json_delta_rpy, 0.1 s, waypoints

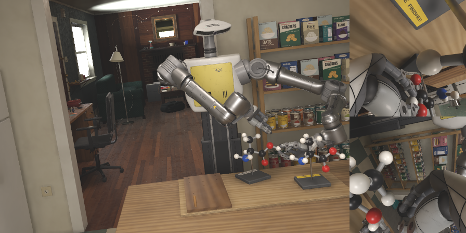R 486 247 219, -9 69 -72, -100 -8 4, 13, tips 16 36 134, 26 65 135, 7 65 135, -11 44 71. L 489 298 132, 11 -95 29, 27 30 91, 11, tips 16 -36 134, 26 -62 135, 6 -64 135, -11 -46 60. Base. Camera 2174 164 648, -97 -18 -19, -16 98 -12

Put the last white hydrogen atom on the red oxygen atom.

{"right": {"position": {"x": -0.2, "y": 0.5, "z": 0.0}, "rotation": {"roll": -0.2, "pitch": 0.3, "yaw": 0.4}, "grip": 0.12, "thumb": {"thumb_x": -0.3, "thumb_y": -0.3, "thumb_z": 0.4}, "index": {"index_x": -0.2, "index_y": -0.5, "index_z": -0.4}, "middle": {"middle_x": 0.0, "middle_y": -0.6, "middle_z": -0.8}, "ring": {"ring_x": -0.1, "ring_y": 0.3, "ring_z": 0.1}}, "left": {"position": {"x": -0.2, "y": 1.6, "z": -4.1}, "rotation": {"roll": -0.6, "pitch": -0.5, "yaw": 0.2}, "grip": 0.00, "thumb": {"thumb_x": 0.0, "thumb_y": -18.0, "thumb_z": -6.0}, "index": {"index_x": -2.5, "index_y": 10.4, "index_z": -4.0}, "middle": {"middle_x": 0.0, "middle_y": 10.1, "middle_z": -5.0}, "ring": {"ring_x": 0.0, "ring_y": -0.8, "ring_z": 0.4}}, "base": {"forward": 0.1, "left": -0.1, "turn_left": 0.0}}
